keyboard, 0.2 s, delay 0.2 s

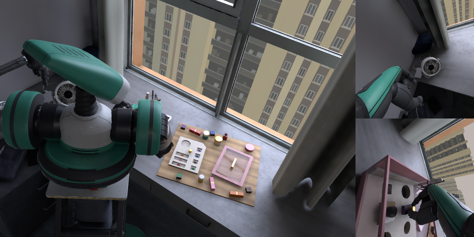R -90 1189 1269, 42 91 0, 5 -3 100, 3, tips 15 33 125, 16 58 126, 6 44 68, -10 42 60, -22 41 55. L -511 904 1174, 1 100 0, 21 0 -98, 23, tips 15 -21 124, 15 -73 126, 7 -44 74, -10 -40 66, -22 -39 60. Base. Camera 2046, 8 67 74, 99 -13 0

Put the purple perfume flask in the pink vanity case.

R> z5 thumb 0 -3 0 index 0 3 0
